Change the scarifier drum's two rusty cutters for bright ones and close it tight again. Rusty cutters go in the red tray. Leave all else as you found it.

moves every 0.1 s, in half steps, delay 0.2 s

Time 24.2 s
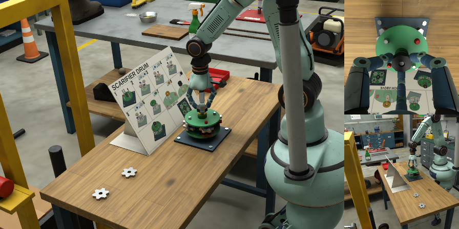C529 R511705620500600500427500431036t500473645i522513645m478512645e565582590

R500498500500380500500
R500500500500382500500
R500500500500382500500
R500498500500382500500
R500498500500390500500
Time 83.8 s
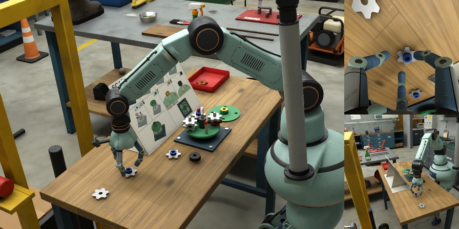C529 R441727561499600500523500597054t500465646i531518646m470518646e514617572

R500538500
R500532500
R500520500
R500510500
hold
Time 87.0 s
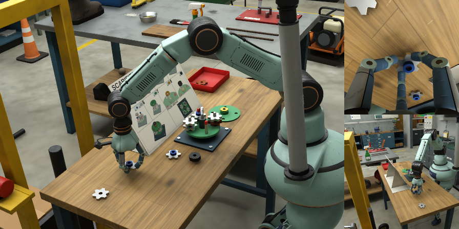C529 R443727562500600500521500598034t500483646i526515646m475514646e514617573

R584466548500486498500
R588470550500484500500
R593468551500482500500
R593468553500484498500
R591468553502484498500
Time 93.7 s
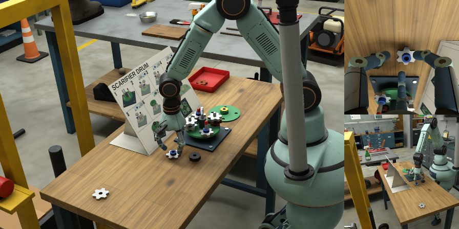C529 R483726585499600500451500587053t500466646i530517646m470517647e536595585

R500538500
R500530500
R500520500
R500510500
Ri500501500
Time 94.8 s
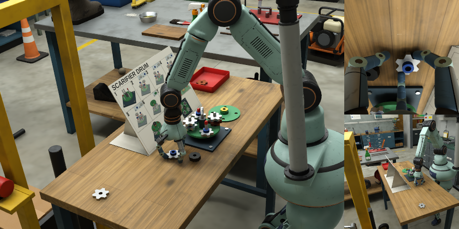C529 R483735585499600500452499588051t500467646i529516646m470517646e530600585

Rt500504500m504498500
Rt500504500
Rt500504500i496498500
Rt500504500m504498500
Rt500504500i496498500
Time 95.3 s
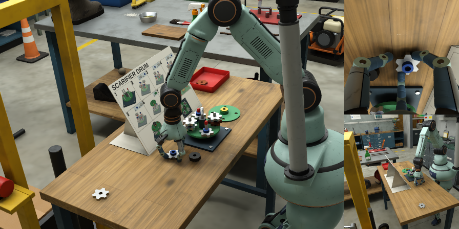C529 R483735585499600500452499588045t500473646i528515646m472515646e530600585

Rt500504500i500501500m500501500
Rt500504500i500501500
Rt500504500m500501500
Rt500504500
Rt500504500
Rt500504500
Rt500502499i497498499m503498499
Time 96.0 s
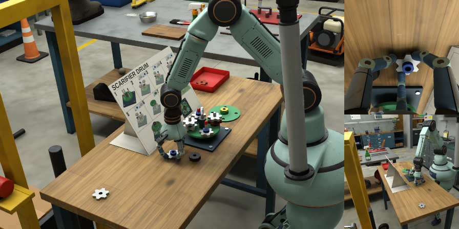C529 R483735585499600500452500587040t500481646i528516646m472516646e530600585

Rt500508496i488492496m512493496
Rt500514492i479487491m521488491
Rt500517491i477487489m523487490
Rt500516492i478488490m521488491
R502498500
R502492500
R502476500
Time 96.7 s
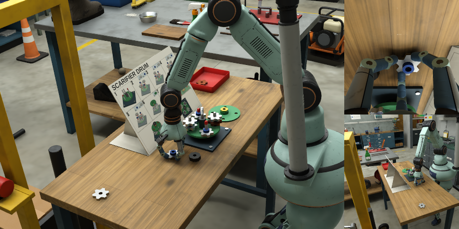C529 R483736585499600500452500588035t500483645i525515645m474515645e530600585

R502458502
R511446506500502500500
R522442513
R537444521502502500500
R553446529502504498500
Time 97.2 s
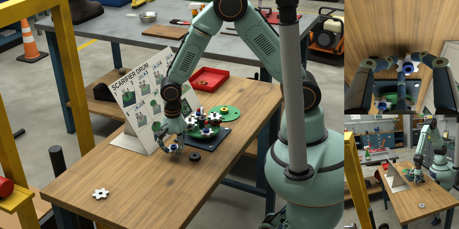C529 R485726586499600500452500588035t500483645i525515645m474515646e539593585

R562448535500506498500
R569446540500506500500
R569446540500506500500
R570446538500506498500
R566458537500506498500
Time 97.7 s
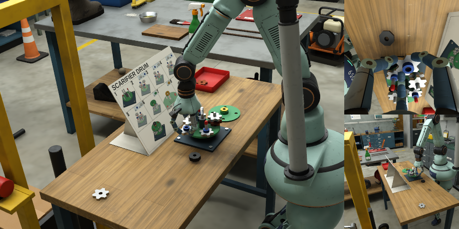C529 R501712595499600500456499590035t500483645i525515645m474515646e560583586

R560476534
R542496526502504498500
R522516513
R507522503i480487490m521488490
R500512502
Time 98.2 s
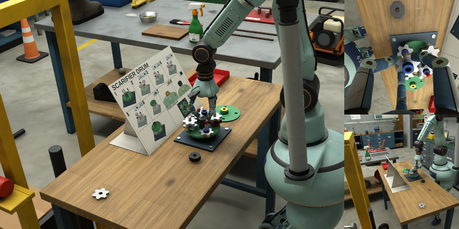C529 R515705604499600500460500592035t500483645i525515645m474515646e572579585

hold
hold
hold
R498508498
R498518498
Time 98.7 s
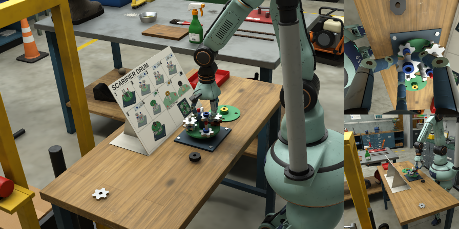C529 R516707604500600500460500592035t500483645i525515645m474515645e570580585

R500520498
R500518498
R500518500
R500520500
R500526500
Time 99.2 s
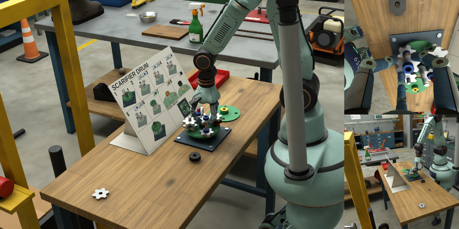C529 R515712604500600500460500592035t500483645i525515645m474515645e566581587

R500530500
R500526500
R500520500
R500510500
hold
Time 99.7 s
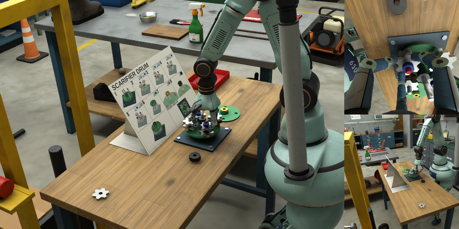C529 R515719604500600500460500592034t500483645i525514645m474515645e559584589

hold
Rt500511495i484490494m516490494
R500500500t500504498i494497498m506496498
Rt500499500i501500500m499501500
Rt500497500i503502500m497502500
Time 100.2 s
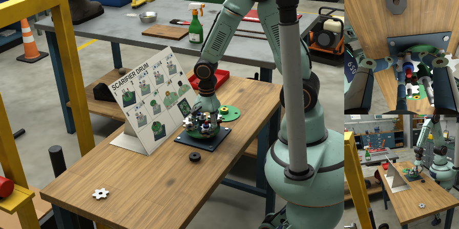C529 R515720604500600500460500592035t500483645i526515646m474515646e559584589

Rt500495500i504502500m496503500
Rt500484500i507505500m493505500
Ri507504501m493504501
Rt500490501i502502501m497502501
R500498500i497499501m503498501
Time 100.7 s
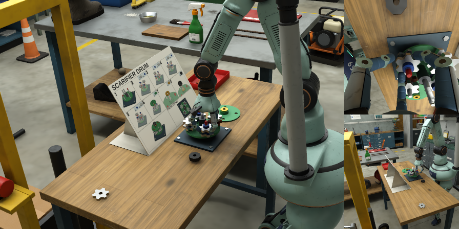C529 R515720604500600500460500592055t500469646i532519646m467519646e559584589

R500482500i496498500
R500464500m504498500
R502448500
R502438502
R506430515500510500500
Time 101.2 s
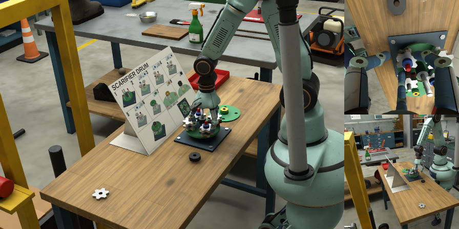C529 R515715604500600500460500592053t500466647i530518647m470518647e563582588

R513426534500522500500
R525442557498536500500
R531470572498548498500
R529512571500548498500
R522546555502538498500
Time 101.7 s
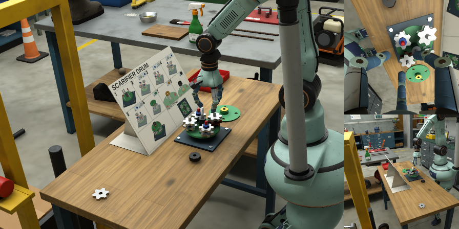C529 R520697615499600499484501599053t500466647i530518647m470518647e578578583

R513552530502520500500
R504544512502508500500
R500524500
R500510498
hold
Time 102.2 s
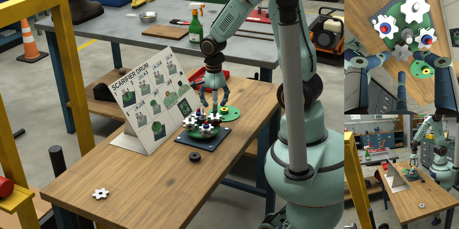C529 R523708623500600500503500600053t500466647i530518647m470518647e570580589

hold
R500514502500498500500t500503500i497498500m503498500
R500528502500496500500t500505498i494496498m506496498
R500534502t500503500i497498500m503498500
R500534500t500507498i492495497m509495497
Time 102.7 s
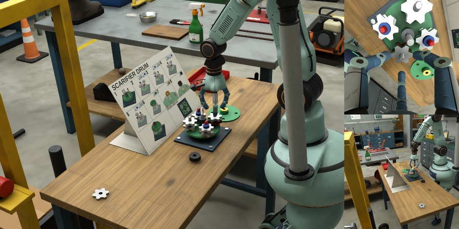C529 R523711623500600500501500600048t500468646i528516646m472516647e568581590

R500528500t500498501i501501501m499500501
R500522500t500499501m498501501
R502512500t500497501
Ri502501501
hold
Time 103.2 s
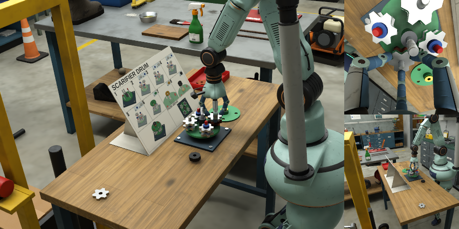C529 R523718623500600500501500600044t500469647i526515646m474515646e563583594

hold
Rt500505500i495497500m505497500
hold
hold
Rt500502499i496498498m503498498
R500500500t500507497i491495496m509495496
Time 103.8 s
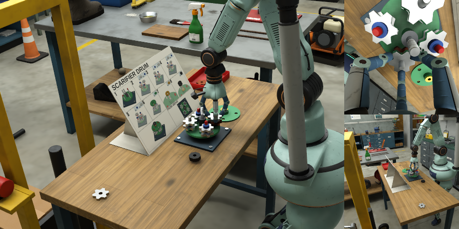C529 R523718623500600500501500600040t500472647i525514647m476514647e563583594

Rt500511496i486492494m513492494
Rt500511496
hold
R500492500
R500480500
R500468500
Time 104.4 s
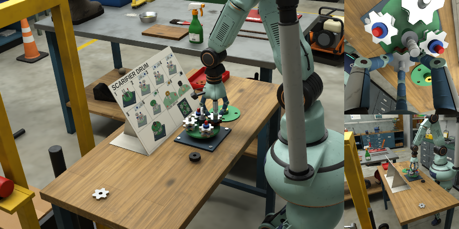C529 R523718623500600500501500600036t500474646i523513646m478512646e563583594

R500460500
R500450500t500511496i487493494m513493494
R498444498t500512495i485491493m515492493
R486438488t500514495i484490492m517491492
R465434471t500514494i483490491m518490491
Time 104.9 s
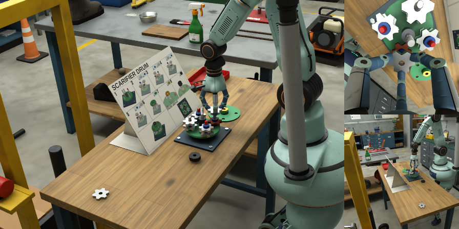C529 R523707623499600500501500600035t500474646i522513646m478512646e572580588

R443456456
R427498444
R420530439
R420544437
R422548437
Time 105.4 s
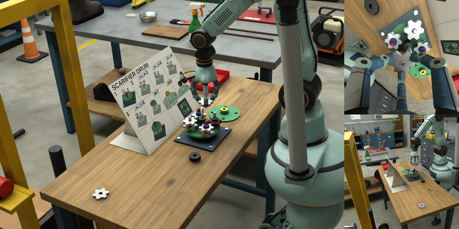C529 R510698612500600501501499600035t500474646i522513646m478512646e569580586

R422548437
R424552441
R429564444
R443578454
R461590467
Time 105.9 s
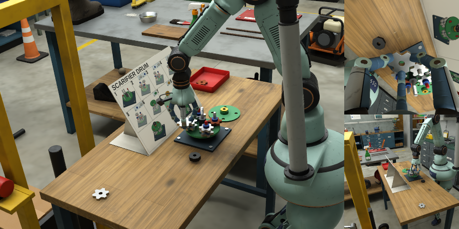C529 R489711595500600500501500600035t500474646i522513646m478512646e547588587

R477588481
R491572493
R500552500
R502534500
R500518500i483490492m517489491
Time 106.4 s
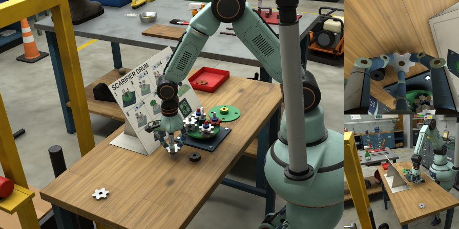C529 R481732589500600500501500600035t500475646i522513646m478512646e531599587

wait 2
R500502500t500511496i488492495m513492494
Rt500504499i496497499m505497499
Rt500499500i501501500m499501500
Rt500497500i503502500m497502500
hold
Ri501501500
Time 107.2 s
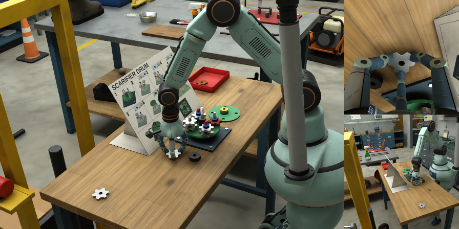C529 R481736589499600500501500600037t500473646i523513646m477513646e530601587

R502500500
R502486500t500499500
R502468502
R509448507i501501500
R518436515t500499500m499501500
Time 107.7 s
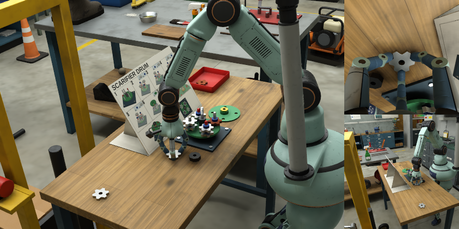C529 R482734589499600500501500600041t500471646i525514646m475514646e532599587

R532440528i502501501m498501501
R546448538t500499501
R557450544m499501501
R564444551
R569442554
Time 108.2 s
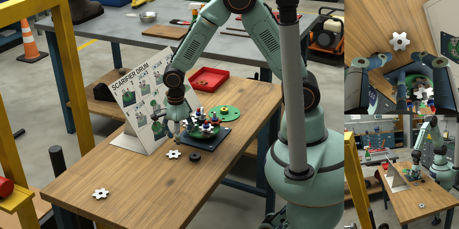C529 R488720594499600500501500600044t500470646i526515647m474515646e544590588

R569444554502502498500
R568444552
R568446552
R569454556
R571468556500502498500
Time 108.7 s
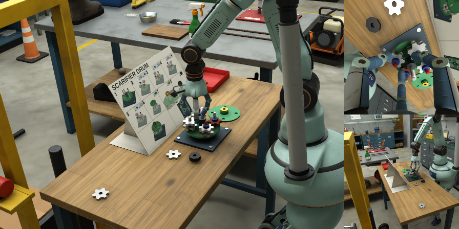C529 R507704609499600500501500600045t500470647i527515647m473515647e566581587

R560508548
R542546534
R519554519t500499500
R507540507
R502520500
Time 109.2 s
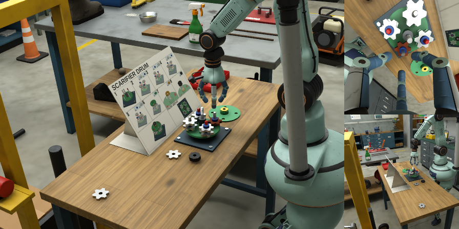C529 R523704622499600499502501600045t500470647i527515647m473515647e572580587

hold
R500500500
hold
R500504500
R500516500
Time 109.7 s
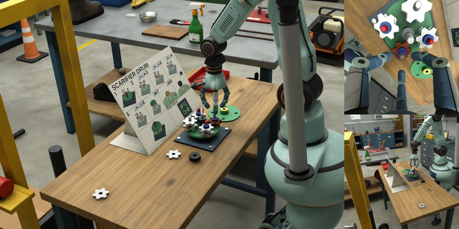C529 R524708623500600500502500600046t500469647i527515647m473515647e570580589

R498528500
R498538500
R500544500
R500542500
R500536500
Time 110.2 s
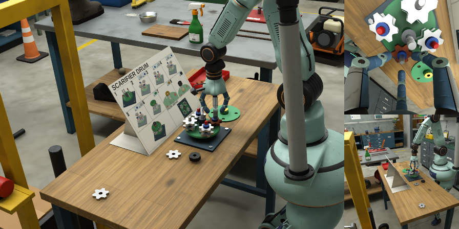C529 R523716623500600500502500600046t500469647i527515647m473515647e564583593

R500528500
R502522500
hold
R500504500i501501500
hold
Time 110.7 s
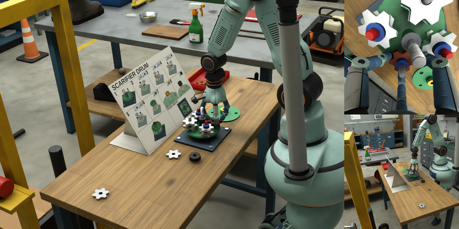C529 R524722623500600500502500600045t500469647i526515647m473515647e559585596

hold
Rt500506500i501501500m505497500
hold
Ri500501500
Rt500503499i496498499m503498499
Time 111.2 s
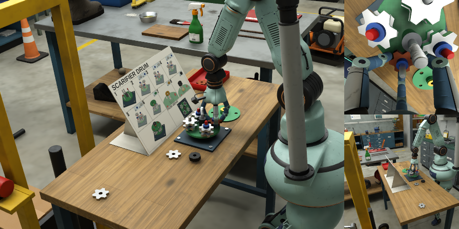C529 R524723623499600500502500600040t500472647i526514646m476514647e559585597

Rt500508496i489494496m510494495
Rt500514494i482490492m517490491
Rt500510496i487493495m512493494
hold
R500496500
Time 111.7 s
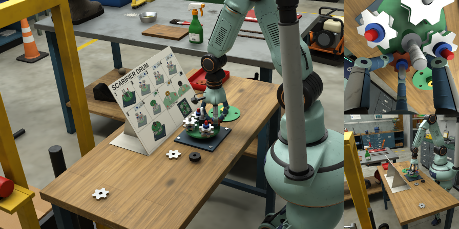C529 R523723623500600500502500600036t500474646i523513645m478513646e559585597

R500486500
R500474500
R500466500
R500460500
R500456500
